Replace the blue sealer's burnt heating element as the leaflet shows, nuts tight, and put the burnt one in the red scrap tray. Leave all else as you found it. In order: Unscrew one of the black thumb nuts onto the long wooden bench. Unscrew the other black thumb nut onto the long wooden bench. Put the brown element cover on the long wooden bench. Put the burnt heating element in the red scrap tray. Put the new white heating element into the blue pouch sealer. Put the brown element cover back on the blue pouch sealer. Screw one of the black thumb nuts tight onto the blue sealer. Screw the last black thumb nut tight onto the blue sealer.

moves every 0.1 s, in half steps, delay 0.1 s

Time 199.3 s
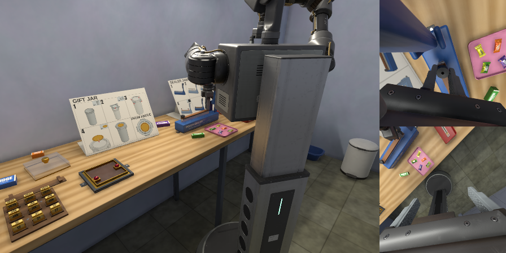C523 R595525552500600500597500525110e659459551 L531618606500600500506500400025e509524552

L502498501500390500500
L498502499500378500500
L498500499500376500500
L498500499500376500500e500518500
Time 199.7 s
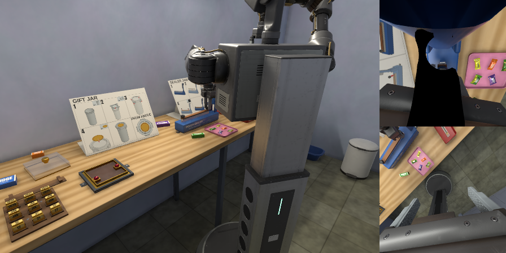C523 R595525552500600500597500525110e659459551 L531617606500600500569500427034e509529552

L498500499500378500500e501506498
L500500500500392500466e500498500
L500500500500470500500
L501500498500556500500
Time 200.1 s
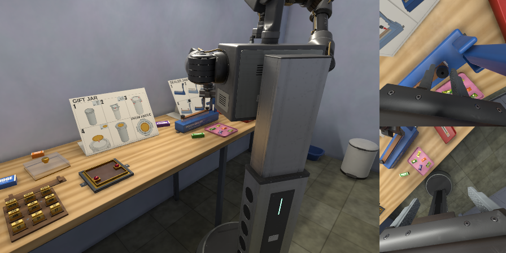C523 R595525552500600500597500525110e659460551 L531617606500600500600500494026e509530552

L501500498500610500500
L501500498500622500500e500470500
L501500498498624499500
L500500500498624499500e503484502
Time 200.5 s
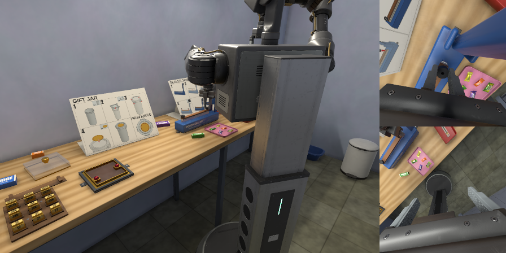C523 R595525552500600500597500525110e658459551 L531618606500600500573500432024e509525552

L500500500498624499500e500498503
L500500500498616499500e499502502
L500500500500578500500
hold
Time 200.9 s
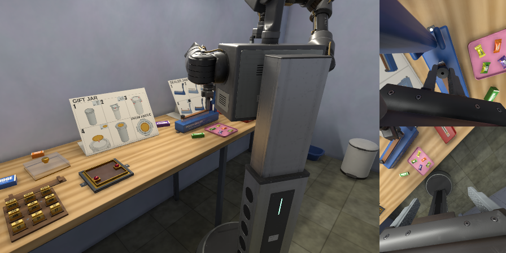C523 R595525552500600500597500525110e659460551 L531618606500600500502500400024e509524552

hold
hold
L499498502500454500510
L499498502500406500500
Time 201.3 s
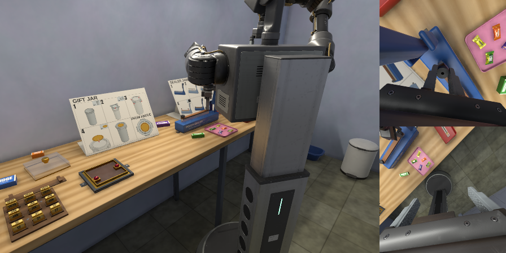C523 R595525552500600500597500525110e658460550 L531618606500600500497500400024e509525552

L499498502500380500500
L500500500500376500500
L500500497500378500500e498522499
L500500497500376500500e498512499
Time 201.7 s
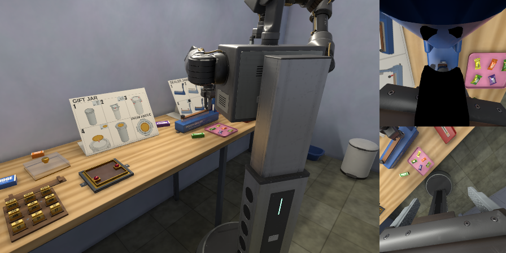C523 R595525552500600500597500525110e658460550 L531617606500600500569500427034e508530552

L498500499500376500500e500502497
L500500500500392500466e503496500
L502500501500470500500
L500500500500556500500
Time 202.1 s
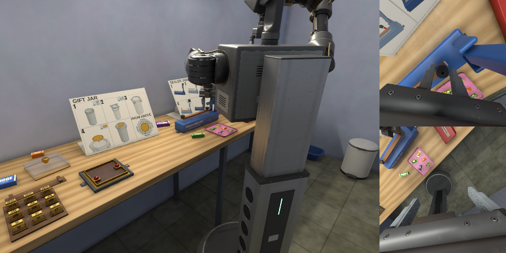C523 R595525552500600500597500525110e658460551 L531617606500600500600500494034e509530552

L500500500500610500500
L501498498500624500500e501466498
L501498498498626499500
L500498500498624499500e503486500
